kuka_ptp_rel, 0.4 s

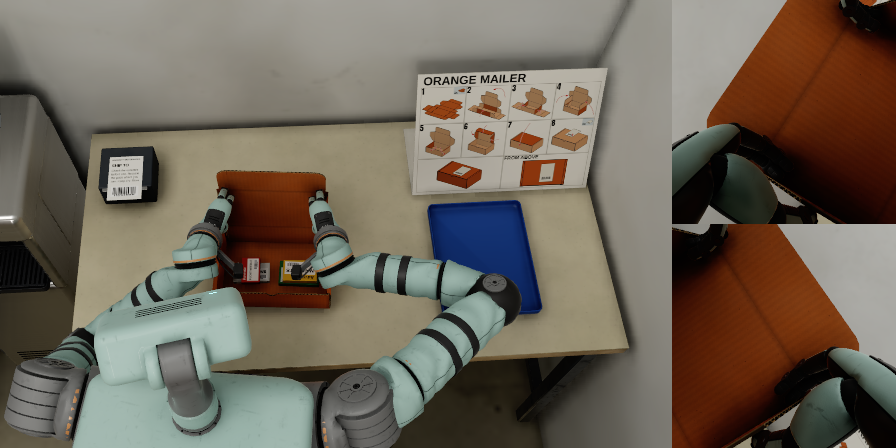R joints 67 62 -78 126 27 -78 106, 508 -142 206, 47 -1 -88, 85 29 45, 36, tips 14 15 104, 18 64 105, 3 65 105. L joints 31 14 -37 119 14 -99 65, 499 53 204, 47 7 -88, -87 19 -45, 37, tips 14 -15 104, 18 -64 105, 4 -65 105. Torso joints 286. Base. Camera -238 -185 1572, 47 1 -88, 6 -100 3

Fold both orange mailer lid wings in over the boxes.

R: PTP_REL {A1 22.99, A2 11.53, A3 -26.97, A4 -14.63, A5 -2.89, A6 73.41, A7 -46.44}
R: GRIP(37.2)
R: SET_thumb({thumb_x -1.3, thumb_y -1.5, thumb_z 0.9})
L: PTP_REL {A1 7.76, A2 28.39, A3 1.25, A4 -2.52, A5 45.99, A6 34.97, A7 -41.13}
L: GRIP(37.4)
L: SET_thumb({thumb_x 0.7, thumb_y 1.2, thumb_z 0.0})
